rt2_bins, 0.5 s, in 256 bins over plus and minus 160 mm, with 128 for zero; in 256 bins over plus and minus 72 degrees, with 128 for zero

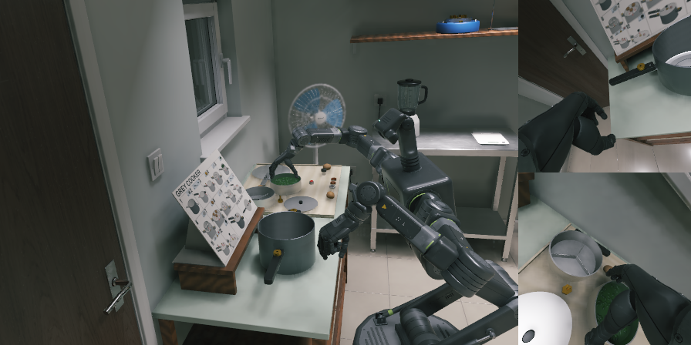R 509 -454 118, -8 2 -100, 93 -36 -8, 96, tips 15 -16 121, 21 110 122, 4 110 123, -13 111 120, -28 108 99. L 419 363 203, 0 0 -100, -100 -9 0, 19, tips 15 -23 125, 15 -70 125, 6 -43 75, -10 -40 66, -22 -39 60. Base. Camera 604 1409 911, 1 -93 -38, -100 2 -7

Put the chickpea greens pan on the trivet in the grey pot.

0 124 72 105 128 128 126 0 128 128 128 128 128 128 128 128 128 128 128 128 128 128 128 128 128 128 128 128 128 205 128 128 128 128 128 128 128 128 128 128 128 128 128 128 128 128 128 128
